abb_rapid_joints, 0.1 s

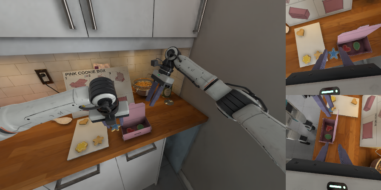R joints 83 29 -55 62 -87 105 -63, 570 -160 150, -6 42 -91, 99 13 0, 40. L joints 88 19 -79 104 -114 99 83, 500 34 97, 41 2 -91, 4 -100 -1, 49. Torso joints 373. Base. Camera 158 -21 455, 83 -20 -52, -23 -97 0
T_ROB_R: MoveAbsJ [83.4,28.6,-55.0,61.9,-87.4,104.6,-62.7], vmax, fine, tool0;
T_ROB_R: g_MoveTo 39.9;
T_ROB_L: MoveAbsJ [87.7,18.7,-79.1,104.3,-114.4,98.7,83.2], vmax, fine, tool0;
T_ROB_L: g_MoveTo 49.0;
Set_torso [372.5];
Set_base [0.0,0.0,0.0];

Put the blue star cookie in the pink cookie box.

T_ROB_R: MoveAbsJ [83.4,28.7,-55.0,62.0,-87.4,104.5,-62.7], vmax, fine, tool0;
T_ROB_L: MoveAbsJ [88.3,7.4,-80.6,93.0,-116.3,99.3,87.5], vmax, fine, tool0;
T_ROB_L: g_MoveTo 39.2;
